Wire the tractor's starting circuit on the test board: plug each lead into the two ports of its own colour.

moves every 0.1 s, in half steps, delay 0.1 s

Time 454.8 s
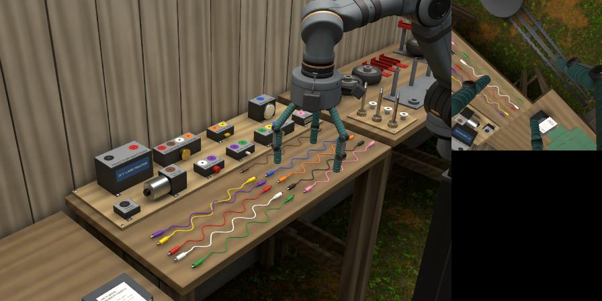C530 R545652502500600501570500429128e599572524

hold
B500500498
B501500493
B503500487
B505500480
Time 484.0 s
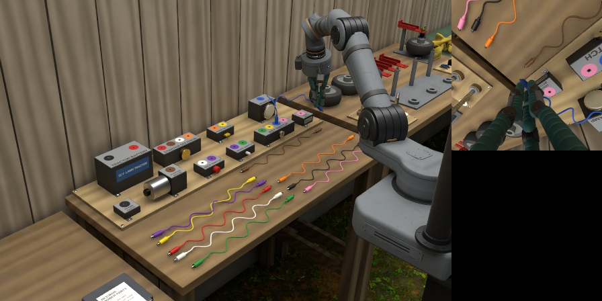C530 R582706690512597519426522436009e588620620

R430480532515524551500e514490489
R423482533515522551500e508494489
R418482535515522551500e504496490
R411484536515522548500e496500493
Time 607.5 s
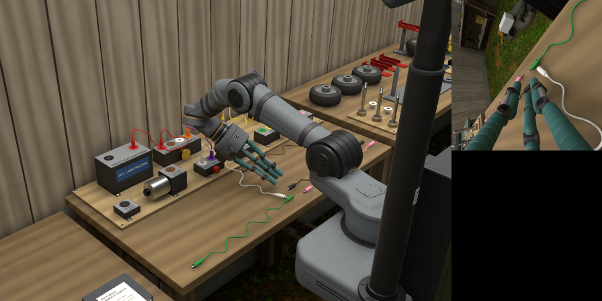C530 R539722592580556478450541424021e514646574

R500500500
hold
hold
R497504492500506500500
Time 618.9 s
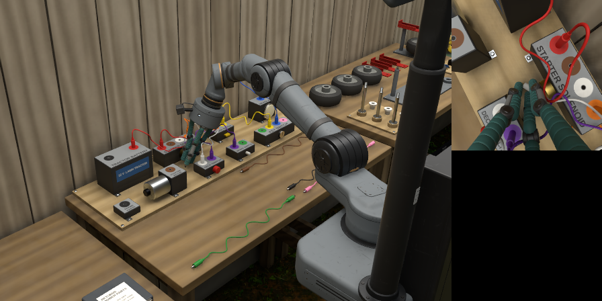C530 R471726623463592490419474552014e529639584

hold
R496498493
R490498485
R486498480
R487500482
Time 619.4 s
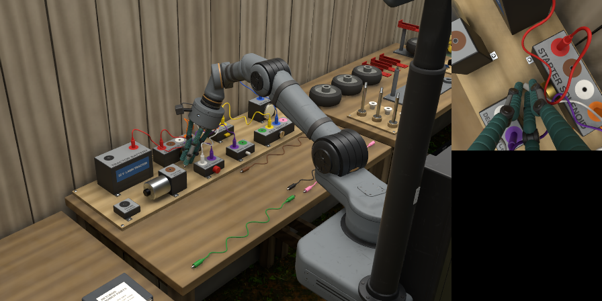C530 R470725622463592490419473552014e529638583

R493502487
R497502494500500500510
R499502499500500500505
hold
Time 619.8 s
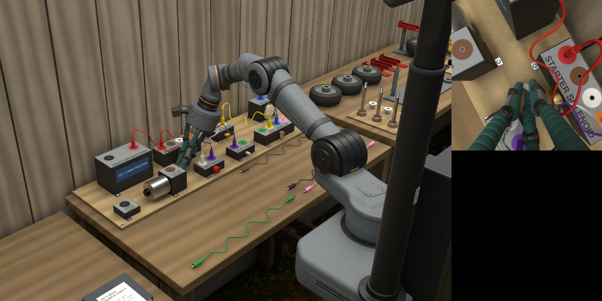C530 R468726619463593490419473552014e528636581

hold
hold
R501496507
R503494514
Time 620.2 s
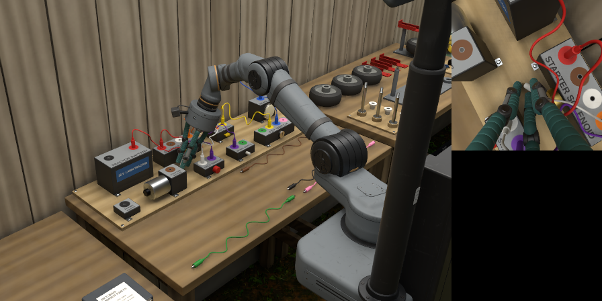C530 R468726619463593490419474552019e528637581

R503494517
R503494514
R501496507
hold
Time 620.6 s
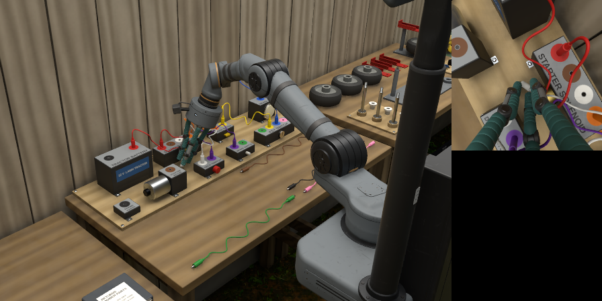C530 R469724622463593490419474552019e528639583

hold
hold
hold
R499496504501494496500
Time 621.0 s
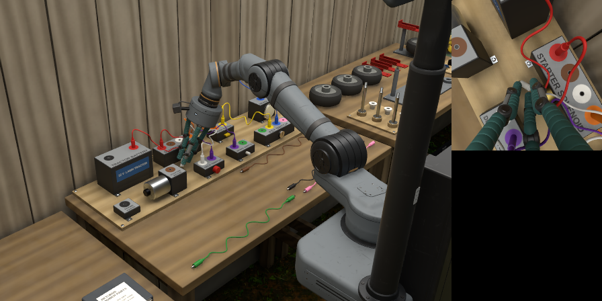C530 R469724622463593490419474552019e528639583

R500494508504490493500
R500496506504492493500
hold
R500500500
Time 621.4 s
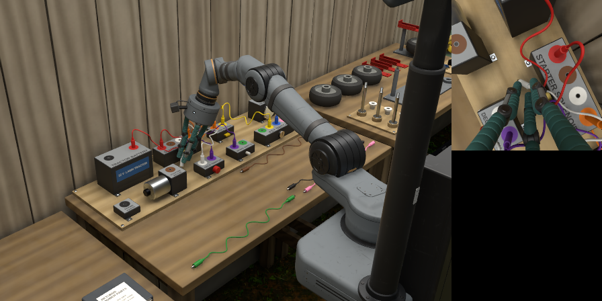C530 R469723623467594490415476548019e526642583

hold
R500502500500500500480
R500500500
hold
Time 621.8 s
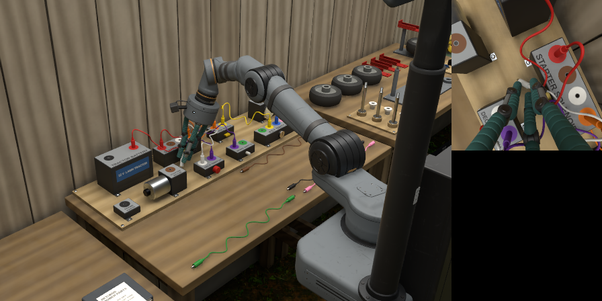C530 R469723623468594490415476547019e526643583

hold
hold
hold
hold
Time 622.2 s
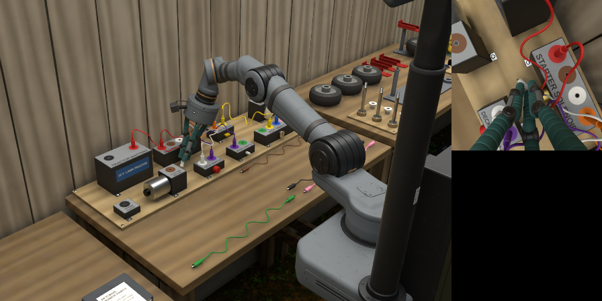C530 R469723623468594490415476547009e526643583

hold
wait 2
R503490500
R507478501
R517460503
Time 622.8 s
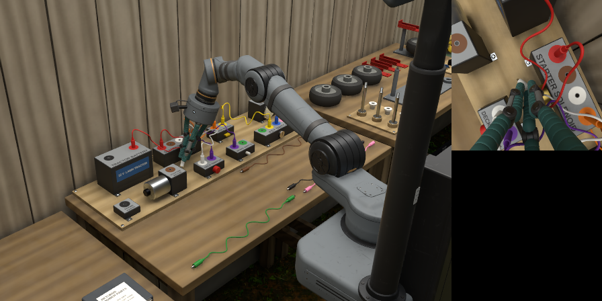C530 R469723623468594490415476547008e526642583

R521446504
R521438504507500499500
R518438504517498494500
R511434508531496491500
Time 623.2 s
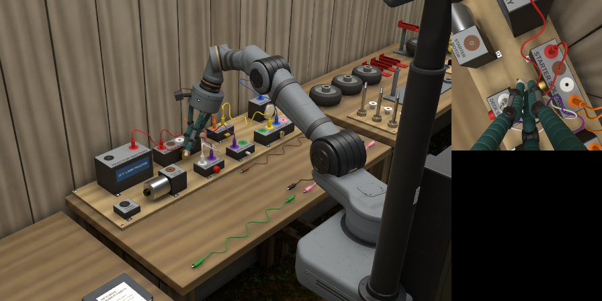C530 R473712624468594493415475547008e529634581

R503432517547496490500
R493438527554496488500
R483448540558496487500e487454436
R474472550559496485500
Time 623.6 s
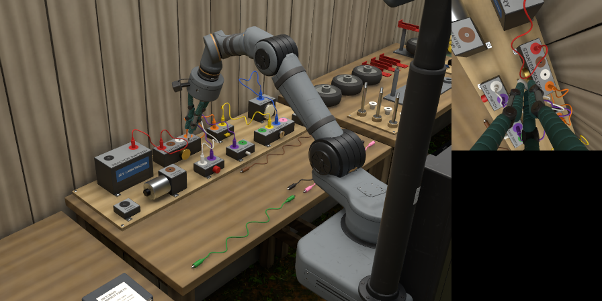C530 R474698628474594521412468535008e530617568

R468492553558498487500
R466512540552498490500
R469528526544496492500
R475538517525496497500
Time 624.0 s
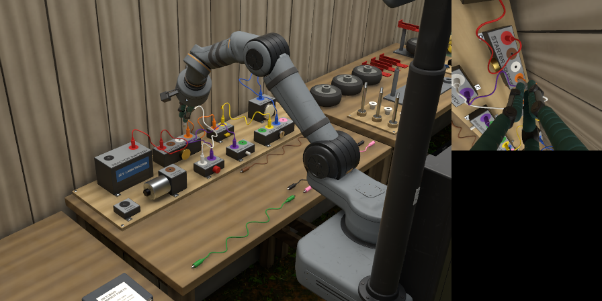C530 R468695638482580557408465519008e523614559

R485544513510498498500
R493538510
R494528506
R496514501
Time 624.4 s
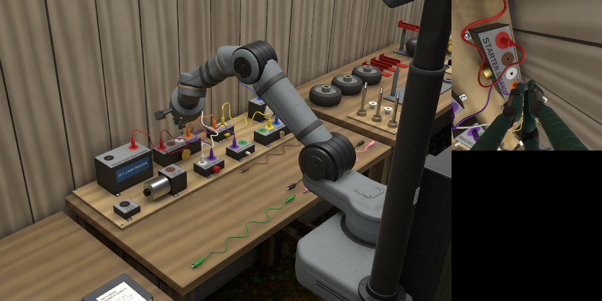C530 R464703641482573566407465513008e517619559

R499504501
hold
hold
R503508497
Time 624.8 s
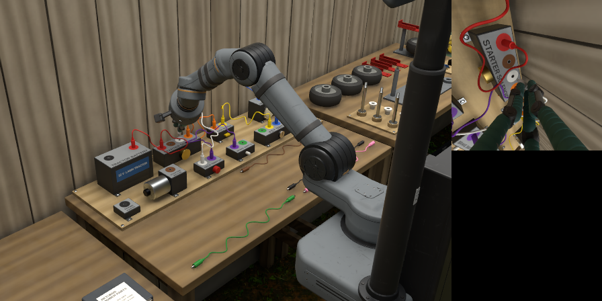C530 R464705641482573566407465513008e516620560

R503516497
R500516497
R501512499
R501510499
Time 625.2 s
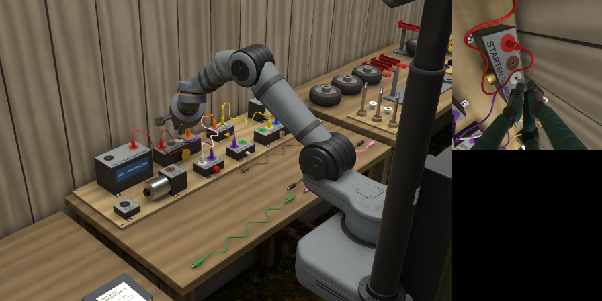C530 R464708641482573566407465513008e515621560

R501510501
R501512501
R500518500
R501524499
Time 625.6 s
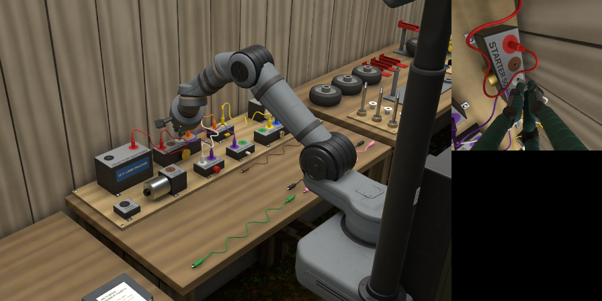C530 R464709641481573566407465512008e515622560

R503528500
R503532500
R503534500
R503532500
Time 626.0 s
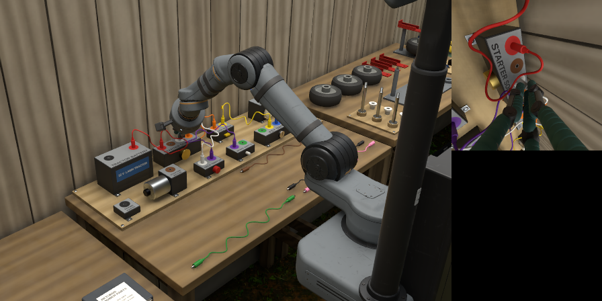C530 R464711641481572567408464512008e514623561

R503530500
R503520500
R501510501
R501502501
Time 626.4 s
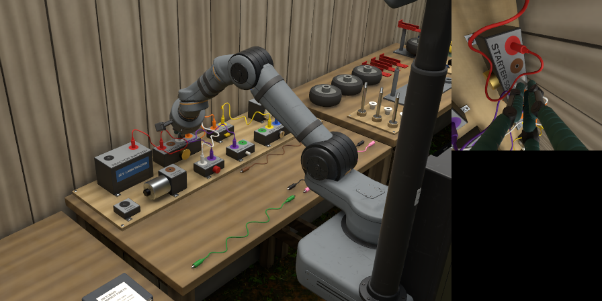C530 R464711641481572567407464512008e514623561

R500496503
hold
hold
R501496501503500500512
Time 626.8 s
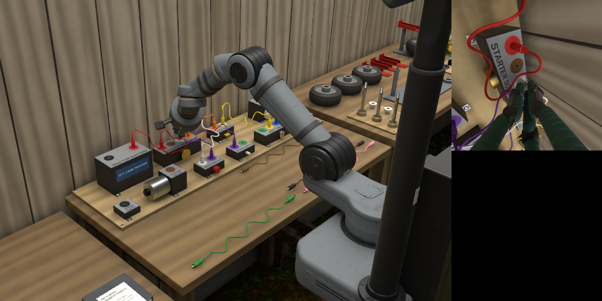C530 R464711641482574565407465513008e515623561

hold
hold
R500500500
R499498499
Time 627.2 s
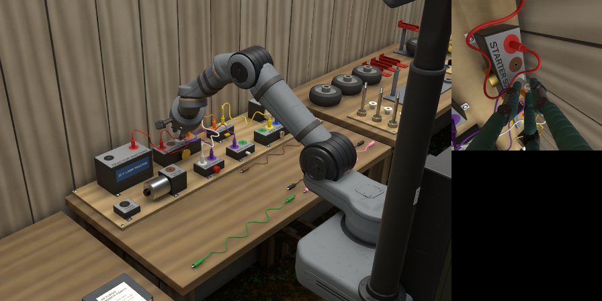C530 R464710641482573566407465512021e515623561

R503490489
R508476474
R514458455
R516442438
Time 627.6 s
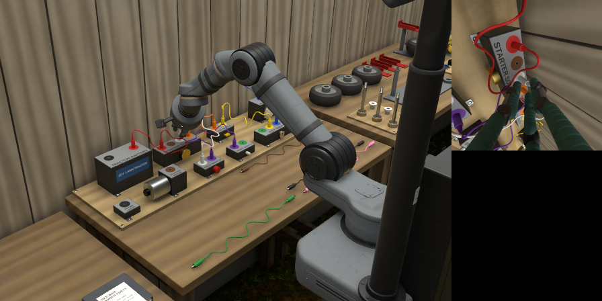C530 R465707637482573566407465512020e516620559

R522430423
R525424415497502500500
R526430422492504500500
R532440433483508503500
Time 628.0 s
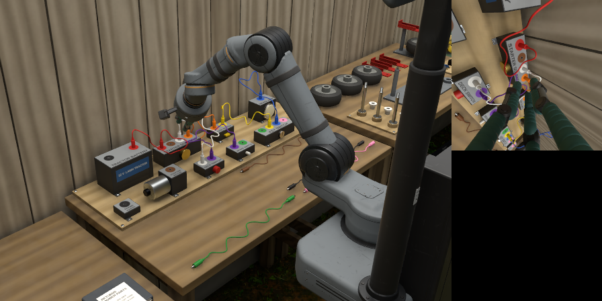C530 R470691621481573566408464513020e524606546

R555448444469514506500
R576452448456520510500
R593468459448522513500
R607486471445520513500
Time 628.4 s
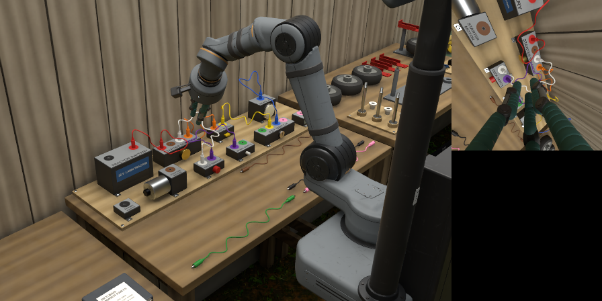C530 R483680609483585549413464532020e538598539

R613506479444520515500
R614520483445522516500
R609536486445524516500
R605548488446522515500
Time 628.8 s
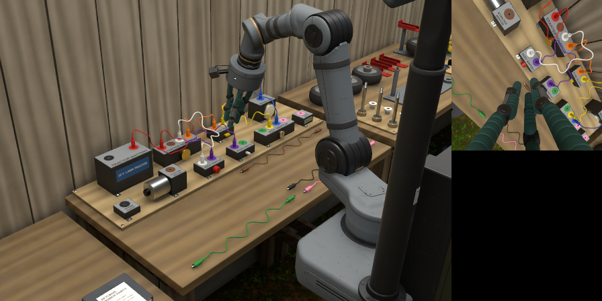C530 R508682604478596516424473559020e556596545

R606556489445522513500
R605558490446524515500
R606558492446524515500
R605560490446522515500
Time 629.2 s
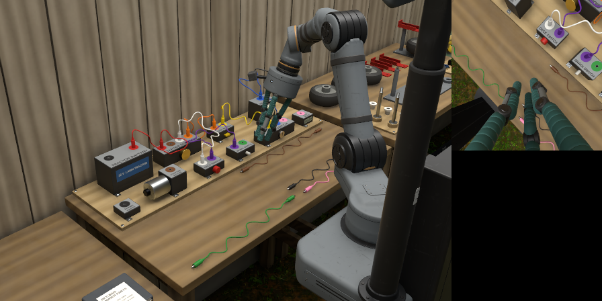C530 R531694602467593482438494578020e569600561

R605562490446524515500
R603560489449524515500
R602562488451522513500
R592564486452520512500
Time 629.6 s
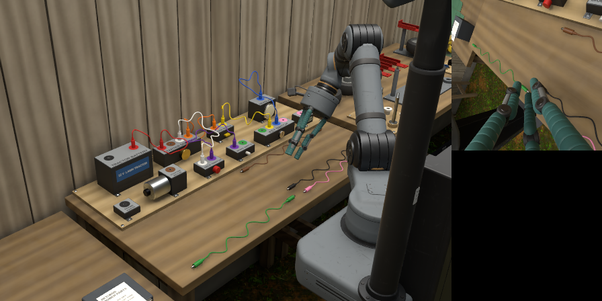C530 R554707599452575455452521585020e587614583

R558560484460518509500
R525554483470514507500
R501540482484506504500
R493528487494502500500
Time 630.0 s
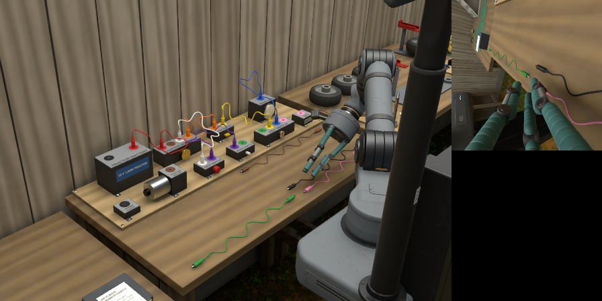C530 R564719596440556443460541582020e602635596

R493514493
hold
hold
hold
